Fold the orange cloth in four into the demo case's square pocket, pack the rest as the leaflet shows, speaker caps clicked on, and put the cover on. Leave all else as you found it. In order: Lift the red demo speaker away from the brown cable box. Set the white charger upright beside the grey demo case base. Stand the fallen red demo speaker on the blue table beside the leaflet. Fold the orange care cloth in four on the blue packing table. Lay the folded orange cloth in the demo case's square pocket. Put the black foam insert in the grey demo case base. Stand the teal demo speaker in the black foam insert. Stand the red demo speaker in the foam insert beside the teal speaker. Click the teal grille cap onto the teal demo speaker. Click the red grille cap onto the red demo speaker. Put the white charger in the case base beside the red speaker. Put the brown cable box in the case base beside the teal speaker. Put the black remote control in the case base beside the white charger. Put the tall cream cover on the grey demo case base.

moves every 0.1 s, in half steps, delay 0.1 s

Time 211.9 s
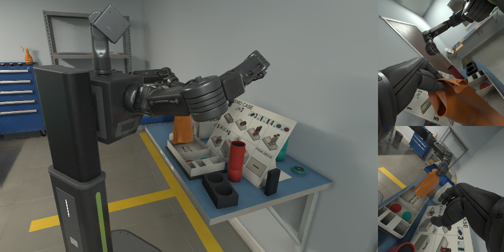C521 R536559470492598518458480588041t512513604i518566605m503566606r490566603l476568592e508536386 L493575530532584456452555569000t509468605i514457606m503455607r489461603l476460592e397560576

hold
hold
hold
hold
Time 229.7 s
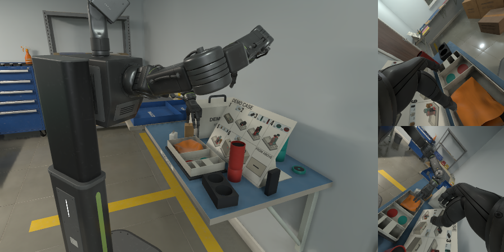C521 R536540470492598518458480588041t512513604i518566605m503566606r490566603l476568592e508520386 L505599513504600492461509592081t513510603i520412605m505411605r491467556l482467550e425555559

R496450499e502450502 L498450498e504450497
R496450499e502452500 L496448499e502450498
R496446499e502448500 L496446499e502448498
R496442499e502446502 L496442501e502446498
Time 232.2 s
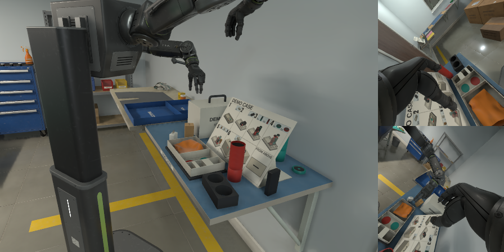C521 R538499469493598518459480589041t512513604i518566605m503566606r490566603l476568592e509476385 L508558511504600492463509592081t513510603i520412605m505411605r491467556l482467550e428512558

B517461476
R507502495 B520454472
B522449469
B523445466
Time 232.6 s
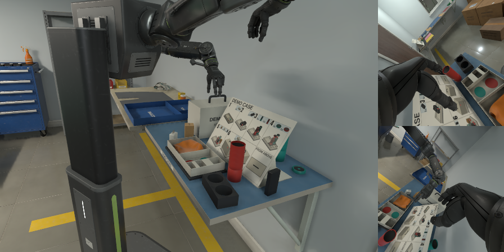C521 R558500456494598519465480592041t512513604i518566605m503566606r490566603l476568592e521476376 L530558501503600492469509595081t513510603i520412605m505411605r491467556l482467550e451512554

B524443465
B524442464
L496498499 B524443465
B523446467
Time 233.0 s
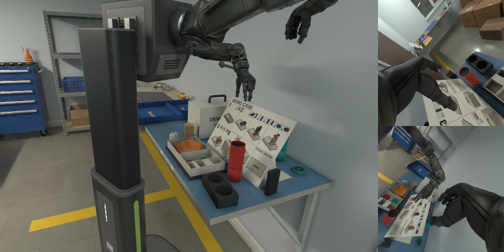C521 R582500436496598519475480595041t512513604i518566605m503566606r490566603l476568592e536476361 L559558484502600491479509597081t513510603i520412605m505411605r491467556l482467550e485512545

B521451470
B518456473
B516463477
B513471482
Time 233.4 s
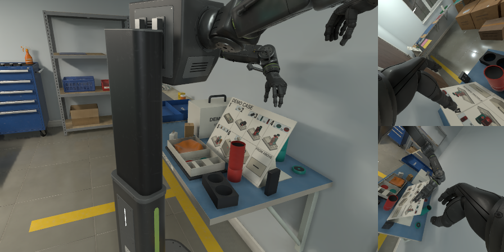C521 R601500418497598520483480597041t512513604i518566605m503566606r490566603l476568592e549476346 L583559467501600491488509599081t513510603i520412605m505411605r491467556l482467550e515512534

B509481487
B504490493
hold
hold
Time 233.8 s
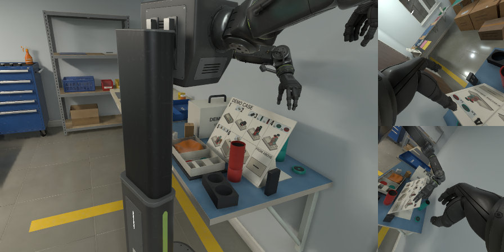C521 R607500411498598520486480597041t512513604i518566605m503566606r490566603l476568592e554476339 L590559461501600491491509599081t513510603i520412605m505411605r491467556l482467550e528512529

hold
hold
hold
L471518487498500498500t500492501i500503501m500503500
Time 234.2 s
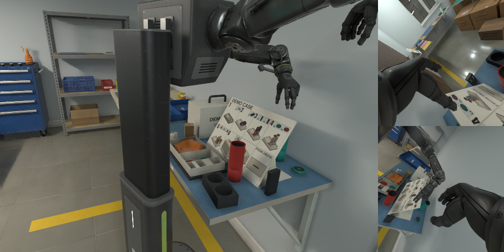C521 R607499411498598520486480597041t512513604i518566605m503566606r490566603l476568592e554476339 L590558461501600491491509599081t513510603i520412605m505411605r491467556l482467550e528512528

L436536478495502495500t500487501i500509500m500509500
L400552472488504490500t500485501i500512500m500512500
L383556469482504487500t500487500i500510499m500512500
L376560464477506486500t500488500i500510500m500512500
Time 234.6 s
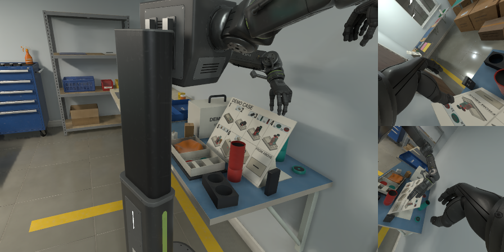C521 R607499411498598520486480597041t512513604i518566605m503566606r490566603l476568592e554476339 L577566456506599486493515599059t513495605i520425605m505423605r491467556l482467550e521518536

L376564460475506484500t500493500m500512500
L377566458475506482500t500495500i500506500m500505500
L379568458475504482500i500505500m500505500
L383572457477504484500i500501500m500501500
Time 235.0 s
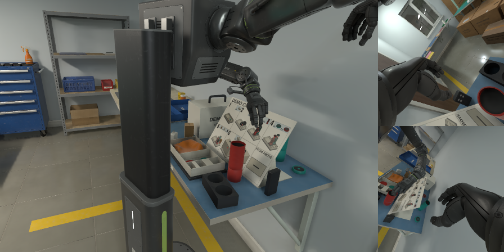C521 R607499411498598520486480597041t512513604i518566605m503566606r490566603l476568592e554476339 L557577448516595472498529596041t513487604i520433605m505433605r491467556l482467550e509530542

L387578456481502485500t500492499i500503500m500505499r500499498l500500499
L395586455488498490500t500498500i500502500m500502500r500499500l501500500
L405594453497494494500t501491499i500506499m500505499r500499499l501500499
L419600455509488505500t500504500i500501500m500499500r500500501l500500501
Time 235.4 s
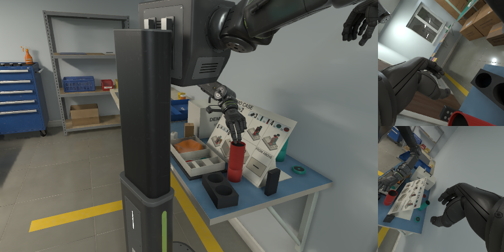C521 R607499411498598520486480597041t512513604i518566605m503566606r490566603l476568592e555476339 L541590441523591464500537593034t513483604i520435605m505436605r491466555l482467550e499540542

L434602458520482513500i500499500
L456596465528478520500
L471586474532478523500e442576419
L485578484535478527500e453564415
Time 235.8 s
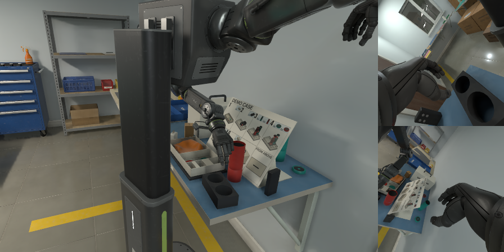C521 R607499411498598520486480597041t512513604i518566605m503566606r490566603l476568592e555476339 L530609434517596479486523596038t513486604i520436605m505435605r491466556l482467550e485559528

L492572489533480529500e466552419
L497560494529484526500e477538427
L500546498523488518500e484528440
L500528500514492512500e487516462
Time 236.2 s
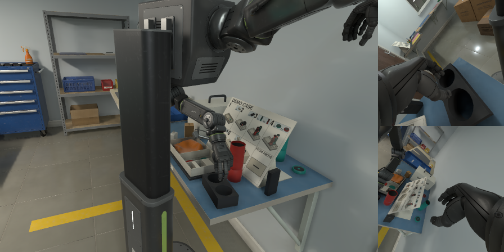C521 R607499411498598520486480597041t512513604i518566605m503566606r490566603l476568592e555477339 L529620433503600496475505597038t513486604i520435605m505435605r491466556l482467550e481565518

hold
L498502500
hold
hold
L498520500500500498500
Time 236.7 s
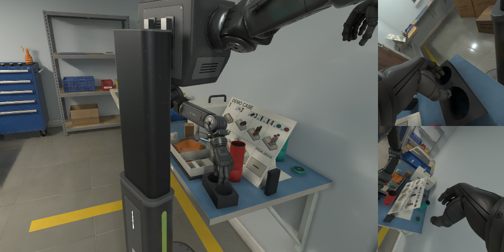C521 R607499411498598520486480597041t512513604i518566605m503566606r490566603l476568592e555476339 L529623433499600500472500596038t513486604i520435605m505435605r491466556l482467550e479568513

L498542502
R496498501 L496556503
L496554503500498498500
L496536501
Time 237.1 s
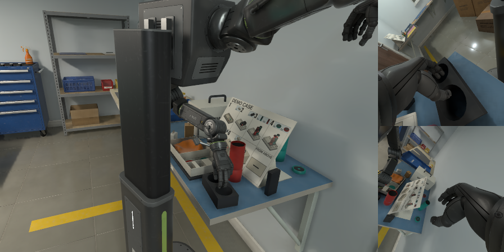C521 R607499411498598520486480597041t512513604i518566605m503566606r490566603l476568592e555476339 L529628433500600500472500596038t513486604i520435605m505435605r491466556l482467550e479568512

L498518500
hold
hold
hold
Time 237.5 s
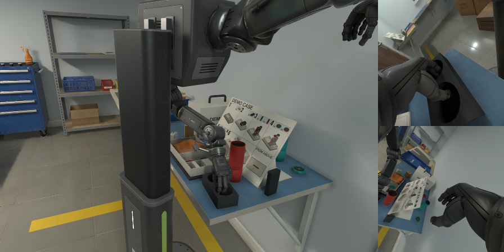C521 R607499411498598520486480597041t512513604i518566605m503566606r490566603l476568592e555476339 L529633433500600500471500596038t513486604i520435605m505435605r491466556l482467550e478569510

Lt500495500i500505500m500504500
hold
Lt500495500i500505500m500504500
Lt500496500i500505500m500504500
Li500505500m500504500
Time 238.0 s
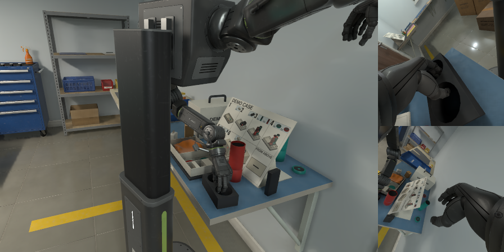C521 R607499411498598520486480597041t512513604i518566605m503566606r490566603l476568592e555476339 L529633433500600500471500596028t513481604i520441605m505439605r491466556l482467550e478569510

Lt500497500i500505500m500504500
Lt500497500i500505500m500504500
Lt500497500i500505500m500504500
Lt500497500i500505500m500504500
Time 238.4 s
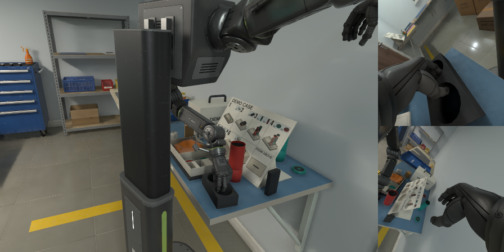C521 R607499411498598520486480597041t512513604i518566605m503566606r490566603l476568592e555476339 L529633433500600500471500596019t513478604i520447605m505445605r491466556l482467550e478569510

Lt500496500i500505500m500504500
Li500505500m500504500
Lt500501500i500500499m500504500
Lm500504500
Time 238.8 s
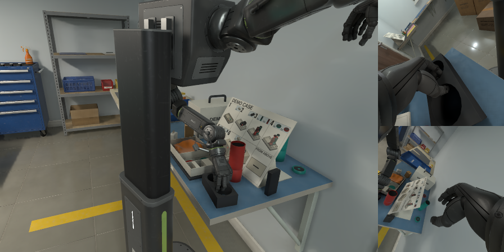C521 R607499411498598520486480597041t512513604i518566605m503566606r490566603l476568592e555476339 L529633433500600500471500596013t513476605i520451606m505450605r491466556l482467550e478569510

Lm500505500
Lt500493498i499504499m500501499r500500499l501500499
Lt501486497i499507499m500502498r500500498l501500498
Lt501482495i499509498m500504497r500500497
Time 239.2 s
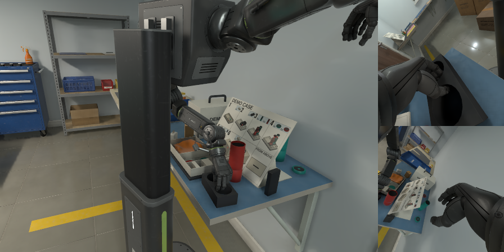C521 R607499411498598520486480597041t512513604i518566605m503566606r490566603l476568592e555476339 L529633433500600500471500596012t513476604i520452605m505451605r491466555l482467549e478569510

Ll501500498
Lt501485496m500506497r500500498l501500498
Lr500500498
Lr500500498l500500498
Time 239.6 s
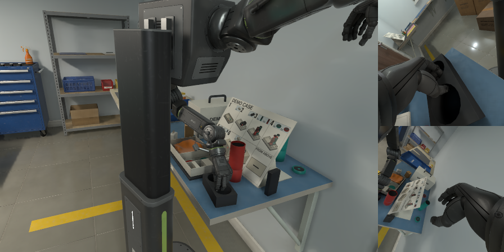C521 R607499411498598520486480597041t512513604i518566605m503566606r490566603l476568592e555476339 L529633433500600500471500596010t513474604i521452605m506451605r492466552l483467547e478569510

hold
Lt502486495r500500498l500500498
hold
Lr500500498l500499498
hold
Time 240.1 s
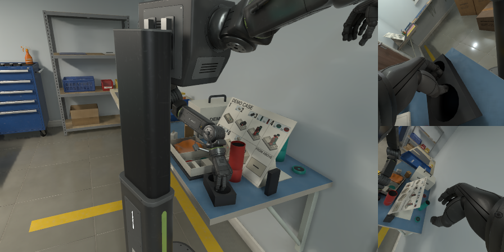C521 R607499411498598520486480597041t512513604i518566605m503566606r490566603l476568592e555476339 L529633433500600500471500596009t512474604i521453605m506451605r492467549l482467544e478569510

hold
R497510505 L496468501500506500500i497508497r500499499l500499499e513494514
R498522511 L492438501500514500500e518488525
R499534516 L482420503502528500500e528482534
R501542520 L472426503504536499500e532480531
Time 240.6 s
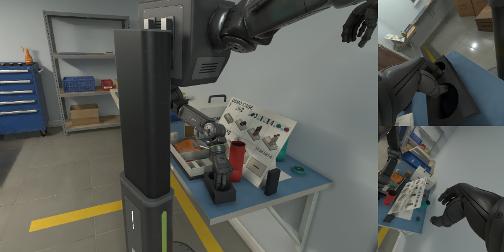C521 R607501412498598520486480597041t512513604i518566605m503566606r490566603l476568592e555477339 L529628433501600500474500597009t513473604i519452605m506451604r492466548l482466543e479568512

R502548522 L465440506504544499500t503487496i499509497r500499499
R500552524 L463452508504546497500
R500554524 L461464511504546497500
R500554524 L462470515506546497500
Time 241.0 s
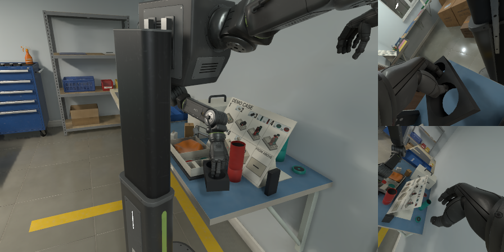C521 R608510416498598520486480597041t512513604i518566605m503566606r490566603l476568592e557478339 L523616434502600502501498600009t513473604i520453605m506452604r492465547l482465543e485564519

R500554524 L463474519506546497500
R500554524 L465476522504546497500
R500554524 L468480526504546497500
R500554524 L468482528504546497500e532476521
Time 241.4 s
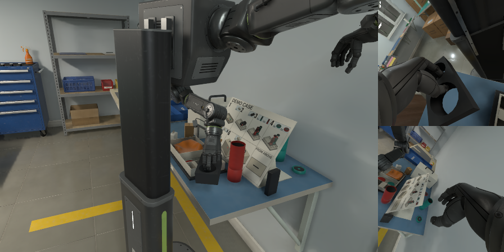C521 R608520420498598520486480597041t512513604i518566605m503566606r490566603l476568592e560479340 L517612437506600504527495596008t513473604i520453605m506452604r492465547l482465543e490560523

R500554524 L471484531504546497500
R500554524 L471484535504546497500
R500554524500500500500 L474486541504546497500
R500554524 L477486542502546498500
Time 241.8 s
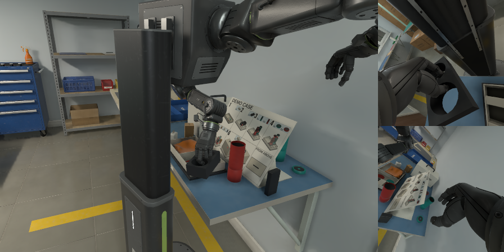C521 R609530424498598520486480597041t512513604i518566605m503566606r490566603l476568592e565481342 L513609443509600504552492585008t513473604i520453605m506452604r492465547l482465543e494556527

R500554524 L480488548502544498500i498509496m499504498r499499500e533462529
R500554524 L482488552502544500500e540452534
R500552524 L486490559502544500500e540448534
R502552524 L488492563500546502500e538444534
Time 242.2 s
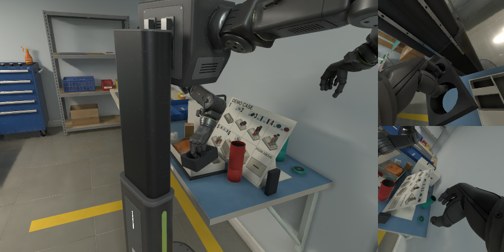C521 R609539428497598520486480597041t512513604i518566605m503566606r490566603l476568592e568483343 L510607450511599502571490570008t513473604i519453605m505452604r491464547l482465543e498551531

R500554522 L492494572500546502500e535438537
R500554524 L496498582501544504500e537430538
R500554524 L503504599501536506500e522428545
R500552522 L509512612502524510500e500440549
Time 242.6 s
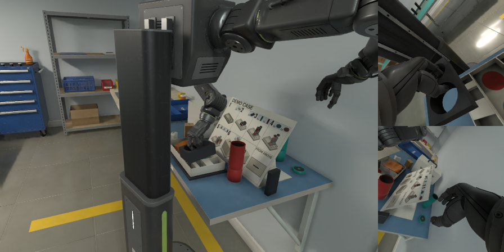C521 R610550433497598520486480597041t512513604i518566605m503566606r490566603l476568592e575488347 L508606463510599499589491545008t513473604i519453605m505452604r491464547l482465543e505537540

R499546520 L516528619502512514500t502488496m500503499e479460546
R499540518 L517544613502502514500e471482535
R498530514 L514558583502498512500
R498522511500500500500 L506560550
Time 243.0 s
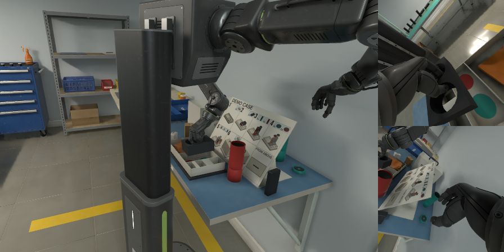C521 R610557436497598520486480597041t512513604i518566605m503566606r490566603l476568592e578491349 L510610481503600499592497539008t513473604i519454605m505452604r491464547l482465543e501532546

R497514505 L501544520
L499522506
R498500500 L498506500
L498500500500500500500
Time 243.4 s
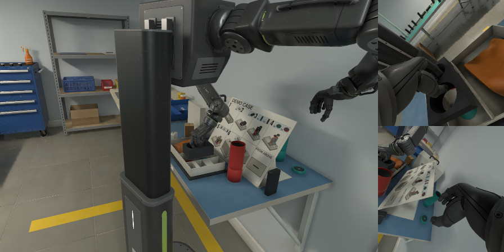C521 R610560437497598520486480597041t512513604i518566605m503566606r490566603l476568592e580492350 L511618487500600499592500539008t513473604i519454605m505452604r491464547l482465543e500535545

hold
hold
hold
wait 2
L498500500500498502500
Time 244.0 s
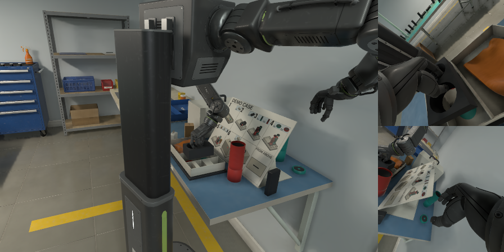C521 R611560437497598520486480597041t512513604i518566605m503566606r490566603l476568592e580492350 L511619487500600499592500539008t513473604i519454605m505452604r491464547l482465543e500535545

hold
L500500500503496504500
L500500500
L500500500503496504500
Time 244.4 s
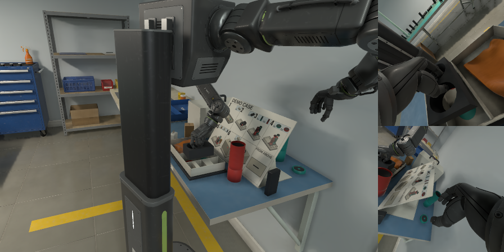C521 R611560437497598520486480597041t512513604i518566605m503566606r490566603l476568592e580492350 L511619488498600500591501541008t513473604i519454605m505452604r491464547l482465543e500535545

L500500500
L500500502501496504500
L500500502
L500500502501496504500
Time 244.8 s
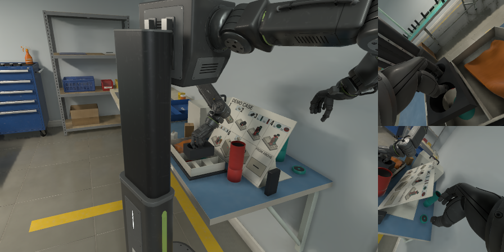C521 R611560437497598520486480597041t512513604i518566605m503566606r490566603l476568592e580492350 L512619488496600501590503543007t513473604i519454605m505452604r491464547l482465543e500536544

L500500500
hold
L498502500t502489497m500503499
L498506500
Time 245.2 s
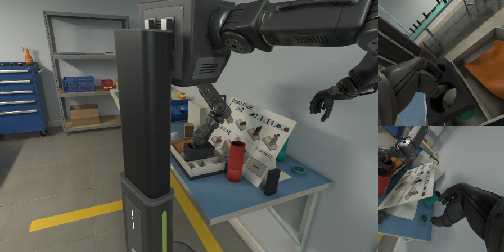C521 R611560437497598520486480597041t512513604i518566605m503566606r490566603l476568592e580492350 L512619488495600501590504544008t513473604i519454605m505452604r491464547l482465543e501536544

L496510501
L496512501
L496514501
L498514500
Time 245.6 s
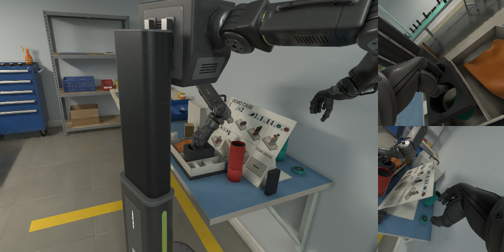C521 R611560437497598520486480597041t512513604i518566605m503566606r490566603l476568592e580492350 L512621488495600501590504544008t512473604i519454605m505452605r491464547l482465543e501537543

L498512500
L498512500
L498512500
L498512500
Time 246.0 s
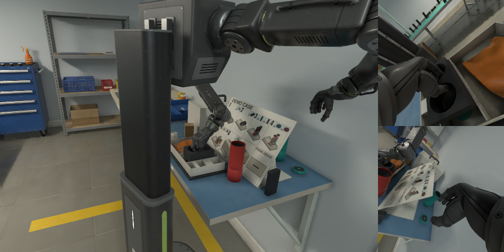C521 R611560437497598520486480597041t512513604i518566605m503566606r490566603l476568592e580492350 L512623488495600501590504544008t512473604i519454605m505452605r491464547l482465543e501538542

L498512500
L498512498
L498512500
L498512500
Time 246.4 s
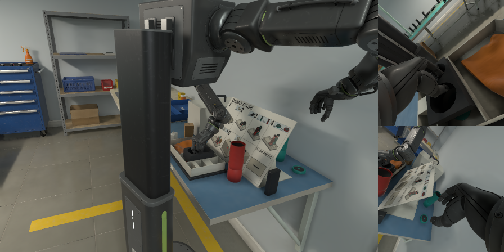C521 R611560437497598520486480597041t512513604i518566605m503566606r490566603l476568592e580492350 L512625488495600501590504544008t512473604i519454605m505452605r491464547l482465543e501539542

L496512501
L496512501
L496512501
L498512500
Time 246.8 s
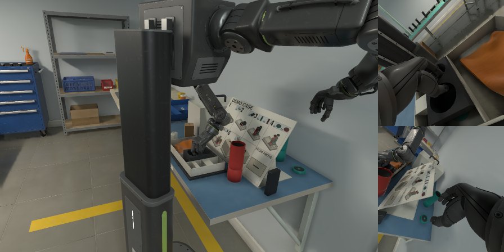C521 R611560437497598520486480597041t512513604i518566605m503566606r490566603l476568592e580492350 L512628488495600501590504544008t512473604i519454605m505452605r491464547l482465543e500540541

L498512500
L498512500
L498510500
hold
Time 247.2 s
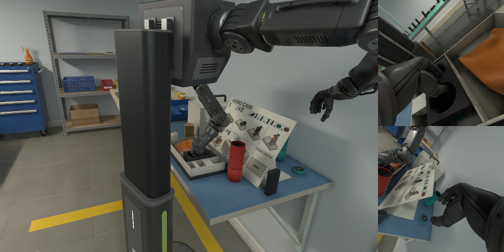C521 R611560437497598520486480597041t512513604i518566605m503566606r490566603l476568592e580492350 L512630488495600501590504544007t512473604i519454605m505452604r491464547l482465543e500542540

L498498500
hold
hold
hold
hold
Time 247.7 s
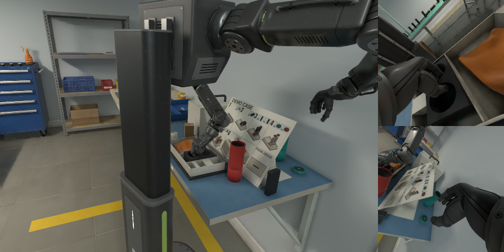C521 R611560437497598520486480597041t512513604i518566605m503566606r490566603l476568592e580492350 L512629488495600501590504544007t512473604i519454605m505452605r491464547l482465543e500542540

hold
L496500499t501494499i499505499m500502500
Lt500499500i500500501m500500501
Lt500501500i500499500m500499500
Lt500501499i500498499m500498499
Lt500502499i500498499m500497499
Lt500502500i500497500m500497500
